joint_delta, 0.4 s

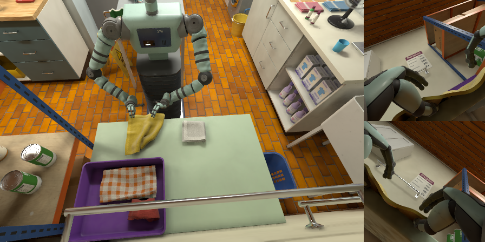R joints 27 43 -70 93 -72 -90 163, 478 -164 853, 97 21 -14, 14 0 99, 20, tips 14 25 103, 18 56 104, 4 60 105. L joints 55 23 -96 85 -45 -98 163, 487 -40 864, 87 -45 -22, -25 0 -97, 40, tips 13 -13 105, 18 -66 105, 4 -66 105. Torso joints 241. Base. Camera 1023 79 1716, -50 5 -86, 8 100 1

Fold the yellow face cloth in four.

R502505499509513517486499t499501501i500499501m500496500 L509515511540532520471501t500500500i500499500m499500500 B500500500
